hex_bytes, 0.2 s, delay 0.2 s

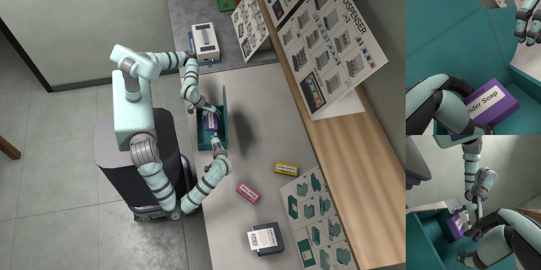R 5 1384 740, 11 81 57, -26 -53 81, 28, tips 13 19 105, 17 59 105, 3 60 105. L -21 1419 883, 1 97 -26, -100 0 -5, 55, tips 12 -6 105, 18 -73 105, 4 -73 105. Base. Camera 1526, -4 87 49, 100 4 0

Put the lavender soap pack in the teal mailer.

800800800800800800A768008008008008008008008008007A27FF92780080080081E8007F380080181A8007FF8127FF800800800
